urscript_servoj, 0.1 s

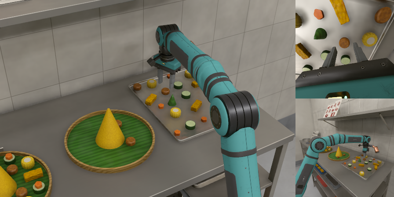R joints 4 24 73 0 83 56, 895 -56 56, 0 0 -100, 87 50 0, 48. Base. Camera -423 566 1023, 75 -31 -58, -37 -93 2
servoj([0.0671, 0.4189, 1.2696, -0.0010, 1.4506, 0.9850])
rq_move(145)
set_base([0.000, 0.000, 0.0000])

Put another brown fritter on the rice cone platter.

servoj([0.0678, 0.4172, 1.2857, -0.0008, 1.4361, 0.9843])
